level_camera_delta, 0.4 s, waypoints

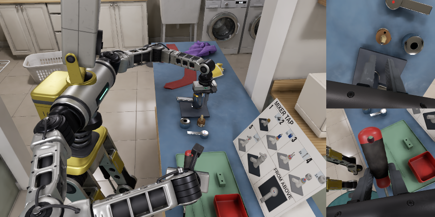R 75 609 454, 13 71 69, 98 -1 -18, 29. L 205 748 1007, 0 100 0, -100 0 -10, 19. Base. Camera 882, 0 62 79, 100 0 0

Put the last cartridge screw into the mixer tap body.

R500500500499500501490 L501519476500500500500 B500500500
